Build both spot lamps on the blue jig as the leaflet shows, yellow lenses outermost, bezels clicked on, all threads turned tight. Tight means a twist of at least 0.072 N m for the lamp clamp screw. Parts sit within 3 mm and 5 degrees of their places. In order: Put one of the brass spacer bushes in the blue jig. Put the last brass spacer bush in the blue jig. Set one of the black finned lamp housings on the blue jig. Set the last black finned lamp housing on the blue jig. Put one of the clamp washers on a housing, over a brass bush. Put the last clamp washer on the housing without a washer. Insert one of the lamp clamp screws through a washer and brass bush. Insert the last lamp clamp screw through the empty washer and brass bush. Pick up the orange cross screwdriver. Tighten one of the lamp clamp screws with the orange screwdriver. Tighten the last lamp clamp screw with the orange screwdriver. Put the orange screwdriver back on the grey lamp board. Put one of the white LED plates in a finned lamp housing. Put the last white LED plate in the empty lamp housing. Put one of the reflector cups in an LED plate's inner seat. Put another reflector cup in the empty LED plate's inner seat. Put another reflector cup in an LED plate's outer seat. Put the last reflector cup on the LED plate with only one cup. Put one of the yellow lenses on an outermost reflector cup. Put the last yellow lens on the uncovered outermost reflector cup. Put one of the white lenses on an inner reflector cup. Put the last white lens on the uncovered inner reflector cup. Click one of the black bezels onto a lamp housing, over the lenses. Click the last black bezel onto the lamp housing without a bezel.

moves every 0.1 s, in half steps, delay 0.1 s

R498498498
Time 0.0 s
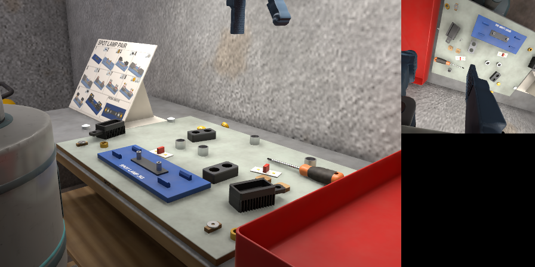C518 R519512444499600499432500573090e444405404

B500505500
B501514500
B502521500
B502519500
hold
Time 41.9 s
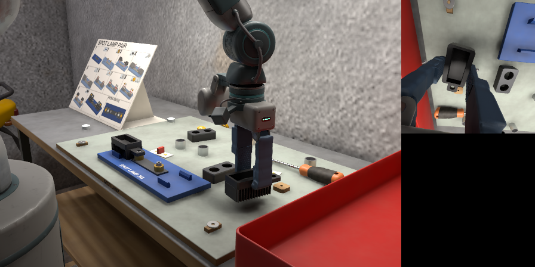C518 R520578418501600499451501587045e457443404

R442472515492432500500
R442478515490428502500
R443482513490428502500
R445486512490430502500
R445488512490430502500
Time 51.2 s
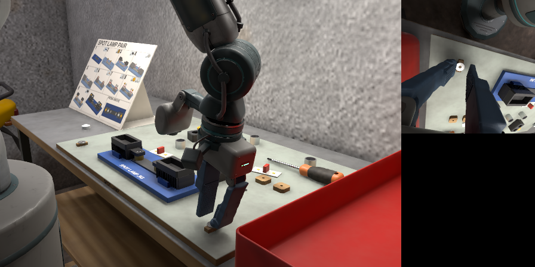C518 R502584393487598516439479576025e457442386

R498506500
R498508500
R498508500
R498508500
R498506500
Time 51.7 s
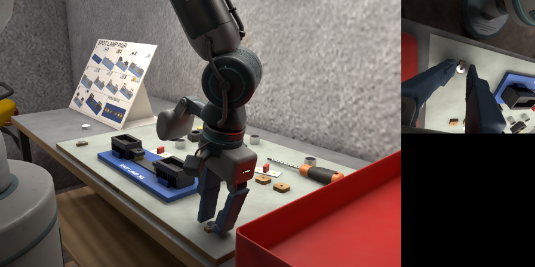C518 R503587393487598516439479576025e460443386

R496504501
R498502500
hold
R498500498
hold
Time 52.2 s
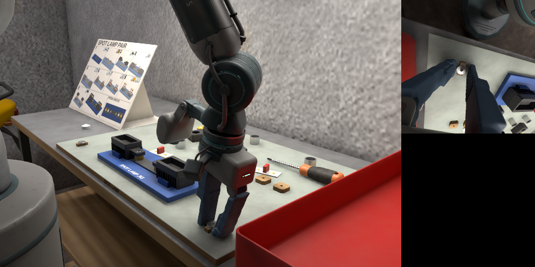C518 R503588393487598516439479576025e461444386

R498500500
R498500500
R498498500
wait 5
R498498498
R499500496502502500500
hold
hold
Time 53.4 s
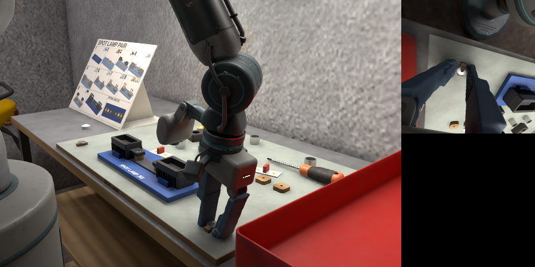C518 R503589393487598517439479577025e461444386

hold
R496500501500500500497
hold
hold
hold
hold
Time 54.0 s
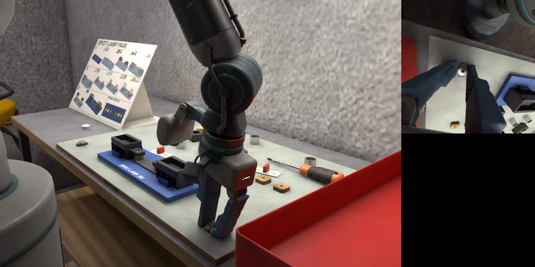C518 R503589393487598517440479577022e461444386

hold
hold
R498498500500500500497
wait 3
R498496498
hold
